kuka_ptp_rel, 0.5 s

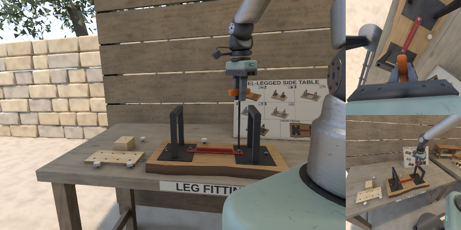R joints 45 21 28 113 -13 49 -91, 459 -169 242, 0 0 -100, 99 -17 0, 19. Torso joints 583. Camera -85 379 355, 86 -45 -22, -47 -88 -4

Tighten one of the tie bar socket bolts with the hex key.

PTP_REL {A1 2.55, A2 1.03, A3 3.40, A4 0.04, A5 -2.34, A6 0.05, A7 -16.45}
GRIP(9.9)
